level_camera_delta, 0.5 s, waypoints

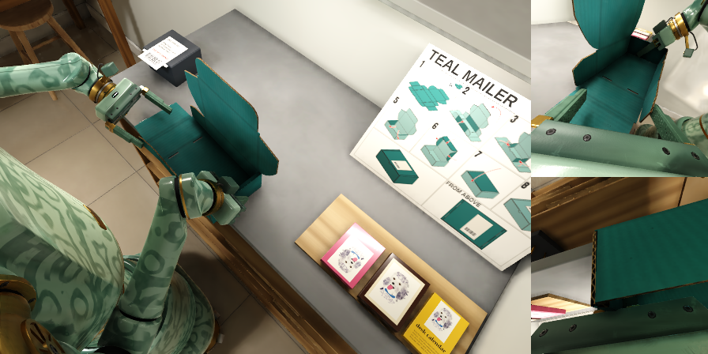R -30 654 301, 44 81 38, -65 0 76, 10. L -255 635 486, 82 41 -40, -44 1 -90, 110. Base. Camera 675, 4 88 48, 100 -4 0

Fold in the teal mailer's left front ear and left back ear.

R500504501501500499499 L558502531500497501500 B500500500
